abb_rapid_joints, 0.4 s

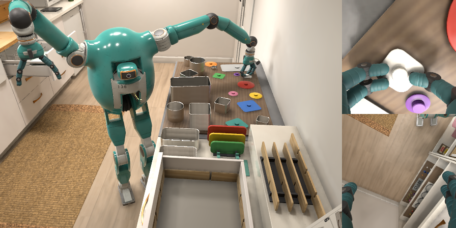R joints 2 146 9 81 -34 93 93, 385 -421 1238, 0 0 -100, 0 100 0, 126, tips 0 -75 146, 12 74 147, -12 74 147. L joints 89 110 -148 54 -24 56 -144, 133 804 877, -1 1 -100, 26 -97 -1, 26, tips 0 22 129, 12 -21 130, -12 -21 130. Torso joints 472. Base. Camera 1537 -331 1731, -77 32 -55, 39 92 -3
T_ROB_R: MoveAbsJ [1.9,146.4,8.8,80.9,-34.4,93.2,92.7], vmax, fine, tool0;
T_ROB_R: g_MoveTo 126.1;
T_ROB_R: Set_thumb [0.0,-74.9,145.6];
T_ROB_R: Set_index [11.5,73.6,146.7];
T_ROB_R: Set_middle [-11.5,73.6,146.7];
T_ROB_L: MoveAbsJ [88.6,109.6,-147.5,54.4,-24.3,56.4,-144.0], vmax, fine, tool0;
T_ROB_L: g_MoveTo 26.1;
T_ROB_L: Set_thumb [0.0,22.1,129.1];
T_ROB_L: Set_index [11.5,-21.1,130.1];
T_ROB_L: Set_middle [-11.5,-21.0,130.2];
Set_torso [472.4];
Set_base [0.0,0.0,0.0];

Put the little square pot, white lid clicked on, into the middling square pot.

T_ROB_R: MoveAbsJ [2.0,146.4,8.8,80.9,-34.4,93.3,92.7], vmax, fine, tool0;
T_ROB_L: MoveAbsJ [89.7,110.4,-146.3,54.4,-27.1,57.3,-142.6], vmax, fine, tool0;
T_ROB_L: g_MoveTo 15.4;
T_ROB_L: Set_thumb [0.0,16.4,129.6];
T_ROB_L: Set_index [11.5,-14.7,130.8];
T_ROB_L: Set_middle [-11.5,-14.7,130.7];
